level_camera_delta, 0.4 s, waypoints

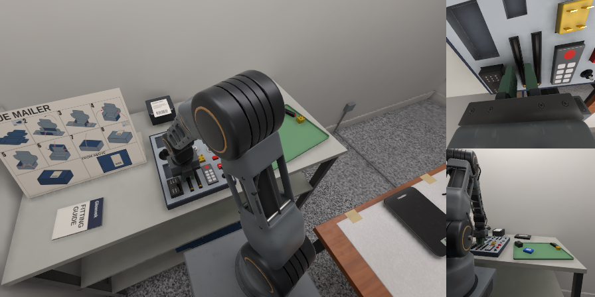R -130 615 387, 0 100 0, 92 0 39, 18. Base. Head -21 50. Camera 672, 0 77 64, 100 0 0

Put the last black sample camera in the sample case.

R500491500 B500500500
